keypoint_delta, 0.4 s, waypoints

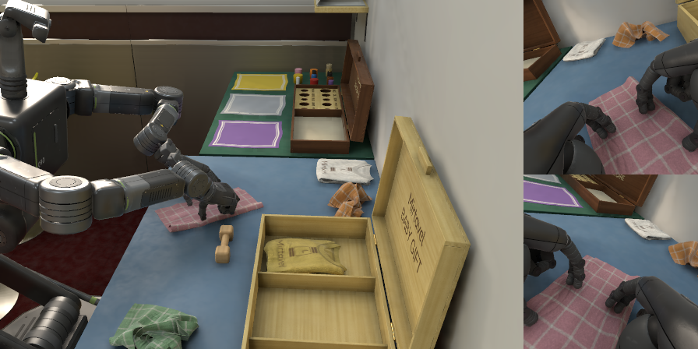R -135 744 1186, -16 94 29, 80 -5 60, 60, tips 16 9 124, 24 84 125, 6 84 125, -10 40 66, -21 39 60. L -180 744 1263, 17 94 -28, -92 5 -40, 60, tips 16 -9 124, 24 -84 125, 6 -85 125, -9 -40 66, -21 -39 60. Base. Camera 1561, -1 47 88, 100 1 0

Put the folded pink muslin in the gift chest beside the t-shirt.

R500504499505500503496501497t497504500i500496500m500497501r500500499l500500500 L500503500505500503494500498t499496500i500504500m500504500r500500501l500500500
